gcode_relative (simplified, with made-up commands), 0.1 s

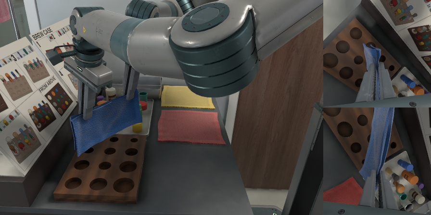R 598 -3 219, 21 -20 -96, 77 -57 29, 7. L 698 122 217, 21 -19 -96, 77 -57 28, 8. Base. Camera 473 767 571, 2 -89 -46, -100 -3 1

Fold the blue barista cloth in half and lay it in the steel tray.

T1 G91 G1 X8.6 Y-0.5 Z2.0 A-0.1 B-0.4 C-1.1 S7.4
T2 G91 G1 X11.1 Y-2.5 Z2.8 A-0.1 B-0.7 C-1.4 S7.7
